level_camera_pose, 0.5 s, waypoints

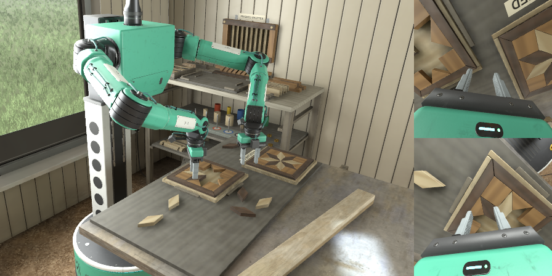R -16 718 1337, 0 100 0, -19 0 98, 50. L 215 701 1429, 0 100 0, 96 0 29, 50. Base. Camera 1511, 2 39 92, 100 -5 0
R496680584500600500481500598050 L554675607500600500596500529050 B500500500

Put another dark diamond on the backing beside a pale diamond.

R476679546500600501476499597050 L545681569500600500596500529050
